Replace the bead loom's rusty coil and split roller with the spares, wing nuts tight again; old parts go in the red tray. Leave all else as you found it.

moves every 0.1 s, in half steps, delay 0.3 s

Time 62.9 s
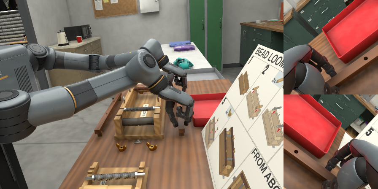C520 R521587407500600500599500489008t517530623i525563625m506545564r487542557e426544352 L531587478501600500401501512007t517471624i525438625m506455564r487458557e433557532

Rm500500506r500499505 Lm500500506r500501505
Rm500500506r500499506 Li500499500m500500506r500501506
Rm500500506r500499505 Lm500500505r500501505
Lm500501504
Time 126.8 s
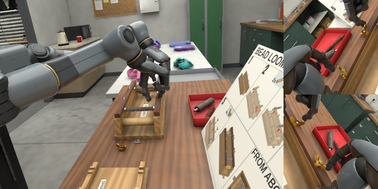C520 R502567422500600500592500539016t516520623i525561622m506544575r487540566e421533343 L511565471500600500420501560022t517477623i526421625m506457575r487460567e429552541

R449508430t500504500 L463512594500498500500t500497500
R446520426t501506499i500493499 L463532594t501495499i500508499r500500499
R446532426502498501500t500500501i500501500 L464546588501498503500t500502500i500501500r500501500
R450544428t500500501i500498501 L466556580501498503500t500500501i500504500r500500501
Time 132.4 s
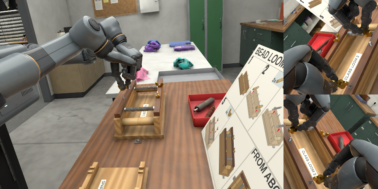C520 R478559433500600500592500540000t516539623i524551624m506545564r486543556e419528340 L483560468500600500420500559000t516460623i524447624m506455564r486457557e418548552

hold
R500512500504500498500 L500510500496500502500
R499522502508500495500 L500518500492500502500
R499524502508500495500 L500520500490500501500
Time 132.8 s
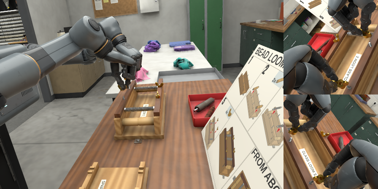C520 R478559433500600500592500540000t516539623i524551624m506545564r486543556e419529341 L483560468500600500420500559000t516460623i524447624m506455564r486457557e418548552

R499518502508500495500 L498516499493500500500
R499514502 L498512499
R498510499 L500508500
R500506500 L500506500
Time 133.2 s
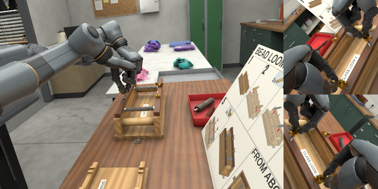C520 R478564433503600506592495540000t516539623i524551624m506545564r486543556e418533338 L483564468499600494420502559000t516460623i524447624m506455564r486457557e415551553

R502504501 L502506501
R502504501 L500504500
R501504498 L500504500
R498504499
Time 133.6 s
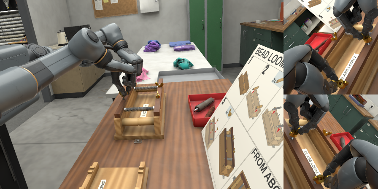C520 R478565433504600506592494539000t516539623i524551624m506545564r486543556e417534338 L483566468499600494420503559000t516460623i524447624m506455564r486457557e415551554

L500504500
R500504500
R500504500 L498504499
hold
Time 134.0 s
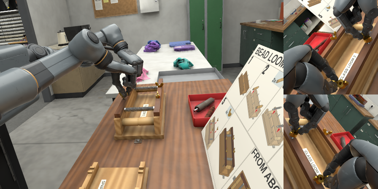C520 R478566433504600506592494539000t516539623i524551624m506545564r486543556e417534338 L483567468499600494420503559000t516460623i524447624m506455564r486457557e414552554

hold
hold
R500504500 L500502500t505489496i499512495
R500508500t503509497i499491496 L500506500t503492498i499509497
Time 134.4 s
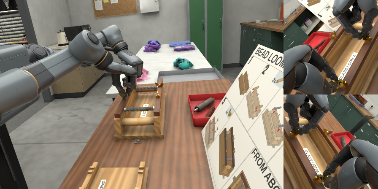C520 R478567433504600506592494540000t516539623i524551624m506545564r486543556e417534338 L483567468499600494420502559000t516460623i524447624m506455564r486457557e414552554

Rt501503499i500497499 Lt501497499i500503499
Rt500499500i500501500 L500502500t499500500i500500499
Rt500499500 Lt500501500i500499500
Rt500499500i500502500 Lt500502500i500498500
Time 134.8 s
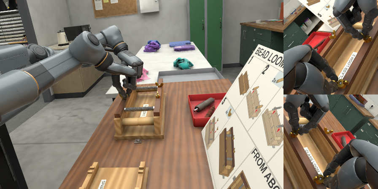C520 R478568433504600506592494540000t516538623i524551624m506545564r486543556e417535338 L483568468499600494420503559000t516461623i524447625m506455564r486457557e414552554

Rt500498500i500502500 Lt500502500i500498500
Rt501494500i501508500m500500502r500499502 Lt501506500i501493500m500500502r500501501
Rt502492500i501508500m500499505r500499505 Lt501507500m500501505r500501505
Rt501494500m500498507r500499505 Lm500502507r500502506
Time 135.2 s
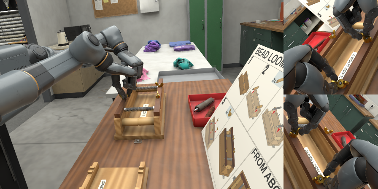C520 R478568433504600506592494539000t515536623i524554625m506545564r486543556e417535338 L483568468499600494420502559000t515463623i524445624m506455564r486457557e414552554

Rt500498500m500499507r500499505 Li500498500m500501507r500501506
Rt500498500i500504500m500500506r500499505 Lt500503500i500496500m500500505r500501505
R496500500499500502500t500496500i500506500r500499505 L498498503502500501500t501506501i501494501m500499504
R491500499496500502500t500497500i500504500e503488499 L498498508503500499500t500504501i500496501
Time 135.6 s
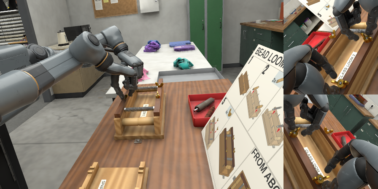C520 R478568433504600506592494539007t517529623i525561624m506543570r487542561e417535338 L483568468499600494420502559005t516469623i525439624m506457570r487459562e414552554

R489498498496500502500t500495501i500505501 L502498520504502498500t500506500i500495500
R489496498496500502500 L504500533504502500500t500502500i500498500
R489496498496500502500t500494500i500506500 L495500536504500500500t500506500i500494500
R492498498495500501500 L480498530t500504500
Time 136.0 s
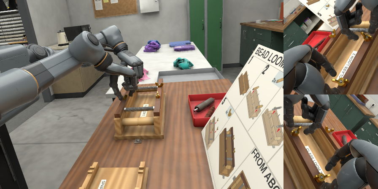C520 R477568433502600504592496539014t516525623i525567625m506544574r487540566e417533338 L483568470499600496420502560014t517475624i525433625m506456575r487460566e413552555

R490498497 L472498516504500498500
R489498498496500502500 L470498503505500499500
L481498500
hold
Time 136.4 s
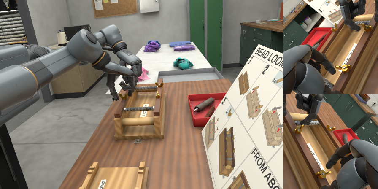C520 R474567433501600501592499540022t516520623i526573625m506544574r487541566e417532338 L480568476500600499420501560021t516480624i526427625m506456575r487460566e407549559

hold
hold
R496500484 L508500486
R490500471 L516500472
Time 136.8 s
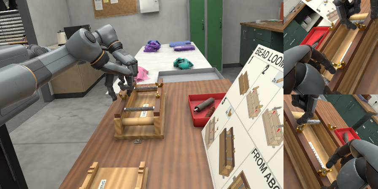C520 R474567432500600500592500540023t516520623i526573625m506544574r487541566e418532338 L477568476500600500420500560022t516480623i526427625m506456575r487460566e406548559

R481500470 L510500464
R474502473i500497500 L499500462
R467500490 L482500468i500497500
R465500507i499494499 L467500478i500497500
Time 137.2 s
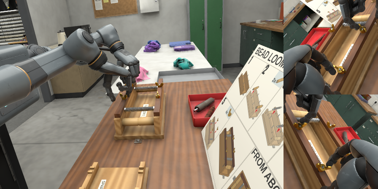C520 R472567428500600500592500540024t516520623i526577625m506544574r487541566e414532334 L480568472500600500420500560020t516480623i526430625m506456575r487460566e411550556

R472500523i499493499 L461500495i500498500
R483500536500500500500i499493499 L463500511
R499500541 L475500527
R514500539 L487500537i500504499
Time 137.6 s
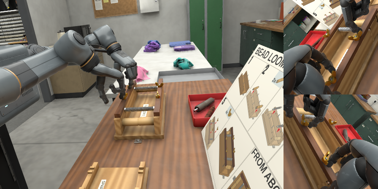C520 R466567427500600500592500539024t516519623i526575625m506544574r487541566e412531332 L476568467500600500420500560023t516480623i526425625m506456575r487460566e413550555

R530500525i500502501 L504500537i499505499
R536502510i500504501 L519500535i499507499
R536502491i500507501e501494503 L533500522
R529502475i501508501 L540502507i500503500
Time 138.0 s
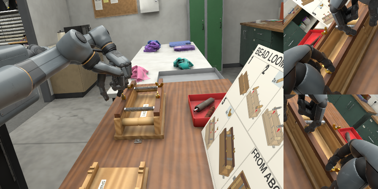C520 R468567435500600500592500539019t516519623i525566624m506544574r487541566e418532339 L471568473500600500420500560024t516480623i526424625m506456575r487460566e405548560

R517502464i501508501 L537502489
R501502459i500506501 L528502472i500498501
R482500464 L514502462i500496501
R470500475 L496500460i500494501
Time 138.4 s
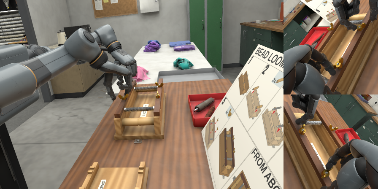C520 R473567433500600500592500540022t516520623i526572625m506544574r487541566e418532338 L477568476500600500420500560020t516480623i525432624m506456575r487460566e405548560

R465500493i500496500 L480500467i500493501
R464500509i499494499 L468500479500502500500
R473500526i499492499 L461498495i500497500
R484500539i499491499 L463498511
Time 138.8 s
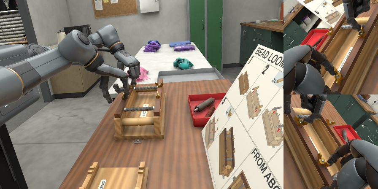C520 R468567427501600500592499539026t516519623i527580626m506544574r487541566e412531332 L478568468500600500420500560021t516480623i526428625m506456575r487460566e413550555

R501500542 L474500529i500502500
R517500538i500497500 L485500537i499504500
R530500525i500501500 L503500539i499506500
R534502509i500504501 L520502533500498500500i499508499
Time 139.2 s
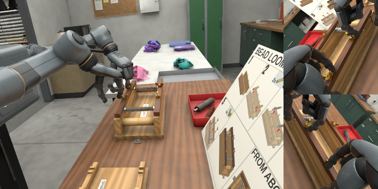C520 R465567431500600500592500538021t516519623i526570625m506544574r487541566e414532334 L472568468500600500420500561024t516480623i526422625m506456575r487460566e410550557

R534502490i501507501 L533502522i499507499
R528502472i501509501 L540502507i500504499
R515502463i501508501e478490475 L538502487
R500502461i500506501e474492473 L528500472i500498500
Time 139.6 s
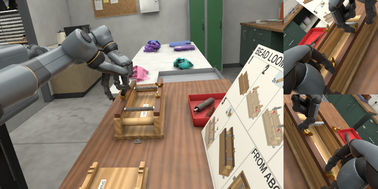C520 R471567435500600500592500540020t516519623i525567624m506544574r487541566e418533339 L474568476500600500420500560021t516480623i526430625m506456575r487460566e404548560

R484500465e472494472 L513500463i500495501
R470500475i500498500 L497500461i500494501
R465500496 L481500465500502500500i501493501
R467500513i499494499 L468500476i500494501
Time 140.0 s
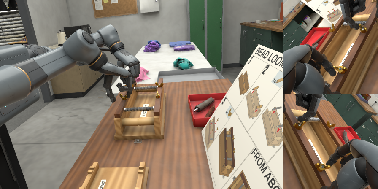C520 R472568429500600500592500540025t516520623i526578626m506544574r487541566e415532335 L480568473500600500420500560019t516480623i525433624m506456575r487460566e409550557

R475500527i499492499 L462500494
R484500539i499492499 L462498513e472484520
R501498542i499494499 L473500530
R517500538 L485500537i499504500
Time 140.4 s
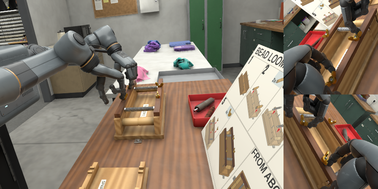C520 R466568428501600500592499538024t516519623i526576625m506544574r487541566e413531333 L475568467500600500420500561024t516480623i526423625m506456575r487460566e412551556

R531502523 L504500537500498500500i499506499
R537502508i500504501 L520502533i499507499
R535502488i500506502 L533502522i499507499
R526502471i501508502 L540500507
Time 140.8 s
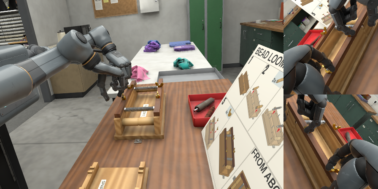C520 R468568435500600500592500539019t516519623i525566623m506544574r487541566e418532339 L471568473500600500420500561024t516480623i526423626m506456575r487460566e404547560

R515502467i501508501 L535502493
R503502467 L526502480
R492500470i500502500 L514502473i500496501
R484500476i500499500 L506500474500502500500i500494501
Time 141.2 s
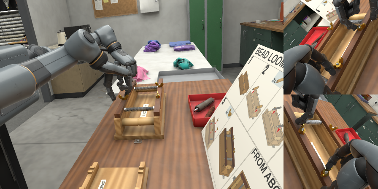C520 R473568432500600500592500540023t516520623i526574625m506544574r487541566e417532337 L478568476500600500420500560019t516480623i525432624m506456575r487460566e407548559

R482500487i500496500 L500500477i501493501
R486500492i499494500 L495500481500500500500i501491501
R490502494i499491499 L495500485i501490501
R493502496i499489499 Li501488502
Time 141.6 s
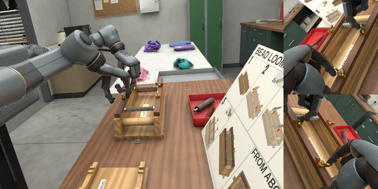C520 R471568427501600500592499539026t516519623i527580626m506544574r487541566e413532334 L480568472500600500420500560019t516480623i525434624m506456575r487460566e411549557

Ri499487499 L495500488i501486502
Ri499486498 Li501486502
Ri499485498 L494500490i501489501
Ri499485498 Li501492500
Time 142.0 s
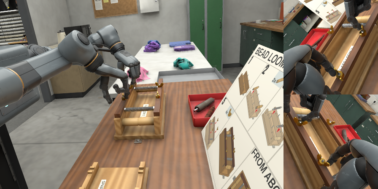C520 R470568427501600500592499539027t516519623i527581626m506544574r487541566e412532333 L480568471500600500420500560019t516480623i525432624m506456575r487460566e412550556

Ri499485498
R493500496i498484497
R494500499i498483497 L492498493i500495500
Li500501500
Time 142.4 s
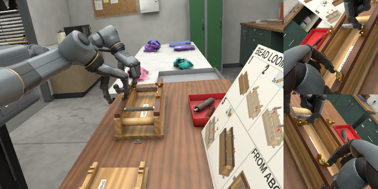C520 R470568427501600500592499539025t516519623i526578625m506544574r487541566e412532333 L480568471500600500420500560023t516480623i526424625m506456575r487460566e412550556

Ri498483497 Li500503500
Ri498482496 Li499505500
Li499507500
Ri498482496 L497498498i499508499
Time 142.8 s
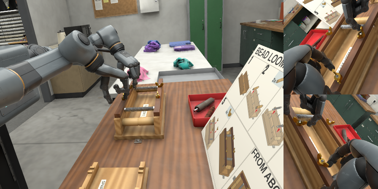C520 R470568427501600500592499539024t516519623i526576625m506544574r487541566e413532333 L480569470499600500420500560026t516480623i527419625m506456575r487460566e412550556

Li499509499
Ri498482496 Li499509499
Li499510499
R500496500i498482496 L497494510i499511499
